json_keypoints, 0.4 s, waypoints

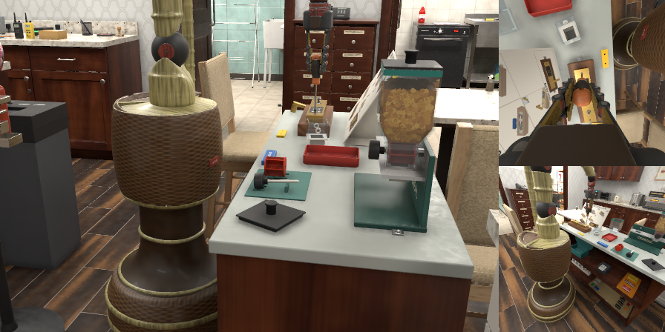R 486 206 999, 1 0 -100, -99 -17 -1, 31. Base. Camera 1109 -1416 1241, -45 83 -33, 88 48 0
{"arm": {"points": [485.4, 205.8, 1119.1, 511.1, 210.3, 999.3, 461.3, 201.8, 998.9]}, "base": [0.0, 0.0, 0.000]}

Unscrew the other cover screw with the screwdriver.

{"arm": {"points": [490.4, 207.4, 1116.5, 495.2, 216.6, 996.5, 486.0, 198.5, 996.5]}}
